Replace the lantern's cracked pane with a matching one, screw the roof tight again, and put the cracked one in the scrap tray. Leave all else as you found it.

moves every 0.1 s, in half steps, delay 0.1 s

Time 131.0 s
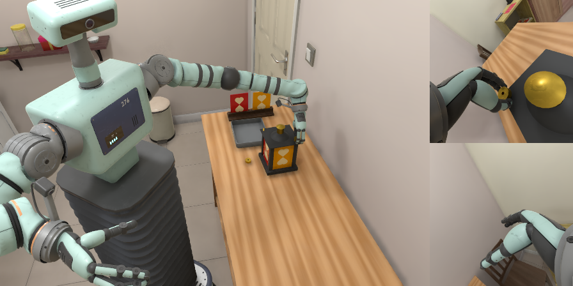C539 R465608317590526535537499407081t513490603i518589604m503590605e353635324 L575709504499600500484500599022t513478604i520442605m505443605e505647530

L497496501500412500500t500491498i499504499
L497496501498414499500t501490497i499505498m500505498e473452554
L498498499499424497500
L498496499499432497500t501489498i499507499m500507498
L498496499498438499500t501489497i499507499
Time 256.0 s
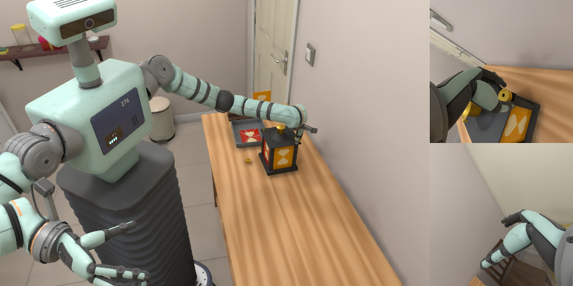C539 R464608317590526535536499407081t513490603i518589604m503590605e353635324 L576709504501600499472499404033t513483604i520438605m506438605e500665513

L495500497501458503500
L496500500499480502500
L497498501500494500500
hold
hold
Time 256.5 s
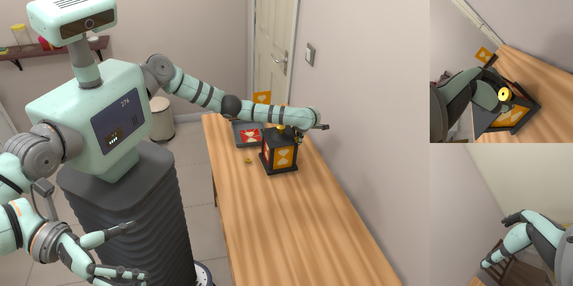C539 R464608317590526535537499407081t513490603i518589604m503590605e352635324 L575709504500600500509500400033t513483604i520438605m506438605e505662501

L497498501t500497500i500502500m500503500
Lt500495500i500504500m500505500
Lt500495500i500504500m500505500
Lt500496500i500504500m500505500
Lt500500499i499500500m500501499
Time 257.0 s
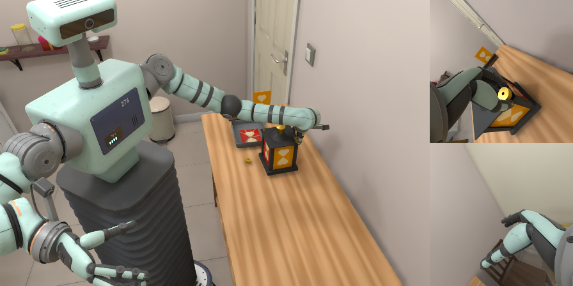C539 R464608317590526535537499407081t513490603i518589604m503590605e353635324 L575709503500600500509500400026t513479604i520441605m506441606e505662501

Lt500496499i499501500m500503499
L499496502500506500500t500493498i499502499m500503498
L499496502500536500500
L499496502500570500500t500493499i500503500m500504499e468524578
L498496504500588500500t501492499i500503500m500505499
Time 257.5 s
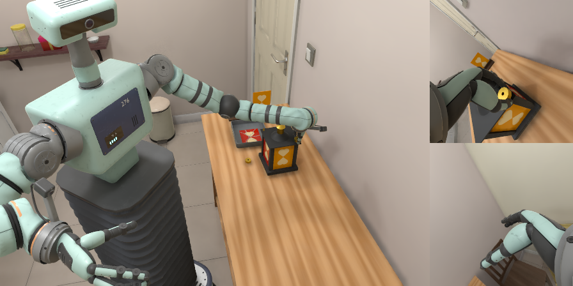C539 R464608317590526535537499407081t513490603i518589604m503590605e353635324 L575709503500600500489500401023t512478604i519443605m505442605e503664505

L498498504497596501500t501491498m500506498
L498498504497600501500t501489497i500504499m500506498
L498498504500602500500t501488497m500507498
L499498502500602500500e473452591
L499498502499602502500i499504499
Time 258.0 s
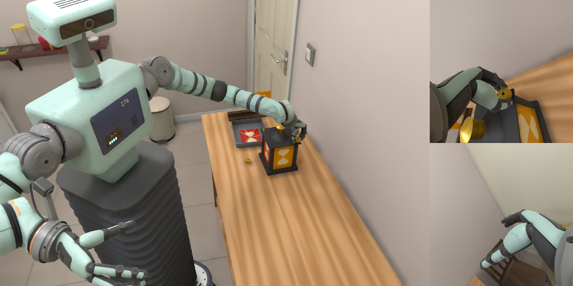C539 R464608317590526535537499407081t513490603i518589604m503590605e353635324 L575709504500600501414500449021t513477604i520444605m506443605e494662532

L499498502497600501500
L499498502497594501500
L499498502497584501500
L499498502497576501500
L499498502498572499500
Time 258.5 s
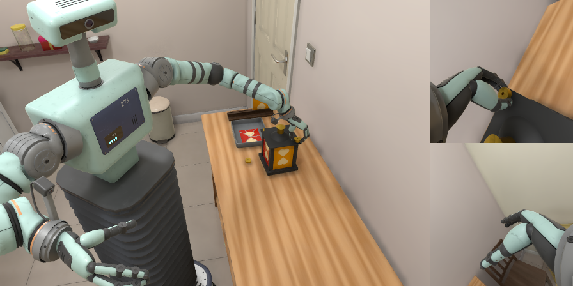C539 R464608318590526535537499407081t513490603i518589604m503590605e353635324 L575709504499600501406499534021t513477604i520443605m506443605e491650546

L499498502500570500500
L499498502500578500500
L501498503500586500500
L499498502500586500500
L500498500500582500500
